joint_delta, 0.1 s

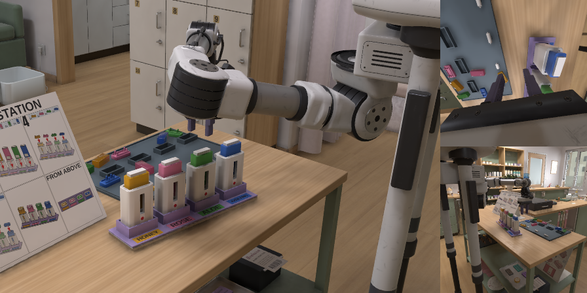R joints -55 101 82 125 -104 -90 28, 619 -60 160, 0 0 -100, -99 15 0, 40. Torso joints 667. Base. Camera 18 1185 702, 37 -84 -39, -91 -42 5

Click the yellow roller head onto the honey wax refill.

R501476558447553526492500 B500500500
